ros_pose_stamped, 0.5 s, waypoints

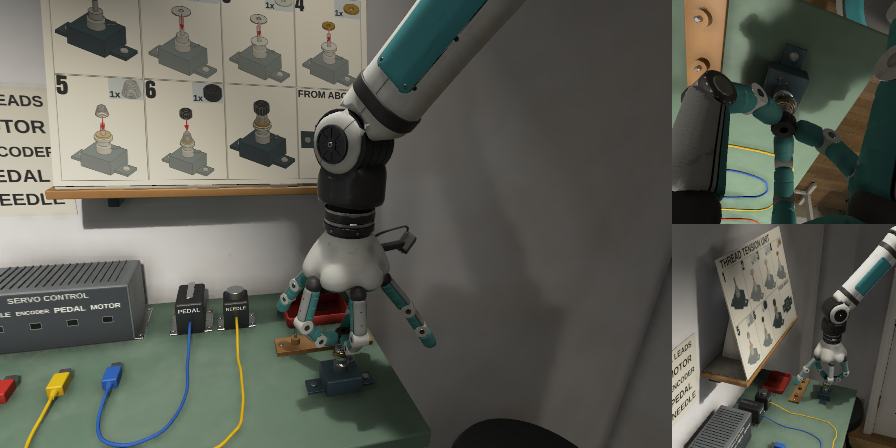R 332 480 70, -1 -1 -100, -98 20 1, 17, tips 0 -16 132, 105 -34 136, 10 13 132, -10 13 133, -104 -34 136. Camera -93 435 368, 94 13 -31, 16 -99 5
pose: {position: {x: 0.3324, y: 0.4796, z: 0.0701}, orientation: {x: 0.633, y: -0.774, z: 0.000, w: 0.004}}
gripper: {position: 0.0166}
thumb: {thumb_x: 0.0000, thumb_y: -0.0163, thumb_z: 0.1318}
index: {index_x: 0.1051, index_y: -0.0338, index_z: 0.1359}
middle: {middle_x: 0.0099, middle_y: 0.0131, middle_z: 0.1320}
ring: {ring_x: -0.0097, ring_y: 0.0129, ring_z: 0.1326}
little: {little_x: -0.1039, little_y: -0.0337, little_z: 0.1364}

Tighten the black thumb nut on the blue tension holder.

pose: {position: {x: 0.3328, y: 0.4794, z: 0.0704}, orientation: {x: 0.151, y: -0.989, z: 0.000, w: 0.001}}
gripper: {position: 0.0015}
thumb: {thumb_x: 0.0000, thumb_y: -0.0124, thumb_z: 0.1288}
index: {index_x: 0.0938, index_y: -0.0301, index_z: 0.1437}
middle: {middle_x: 0.0069, middle_y: 0.0093, middle_z: 0.1290}
ring: {ring_x: -0.0066, ring_y: 0.0088, ring_z: 0.1286}
little: {little_x: -0.0919, little_y: -0.0299, little_z: 0.1439}
